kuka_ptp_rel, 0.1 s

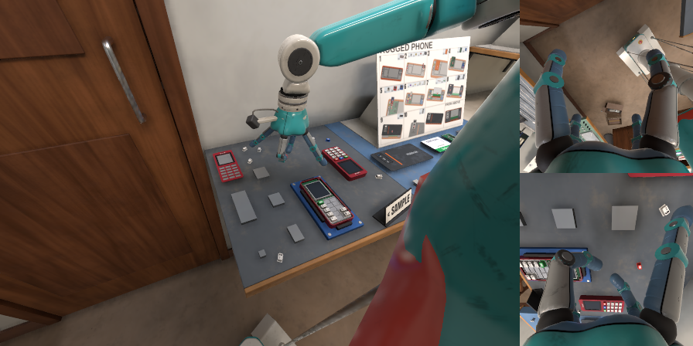R joints 30 69 -55 109 68 -72 114, 354 -372 869, -3 4 -100, 35 -94 -4, 19, tips 0 -16 111, 95 0 110, 0 16 111, -92 0 112. L joints 85 54 -58 99 -81 104 -25, 452 199 1199, 0 0 -100, 0 -100 0, 126, tips 0 73 123, 73 0 123, 0 -73 123, -73 0 123. Torso joints 563. Base. Head -45 43. Camera 135 -59 1162, 52 -52 -68, -71 -71 0

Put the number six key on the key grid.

R: PTP_REL {A1 0.96, A2 -1.62, A3 0.60, A4 -3.25, A5 0.01, A6 -0.86, A7 3.04}
R: GRIP(19.6)
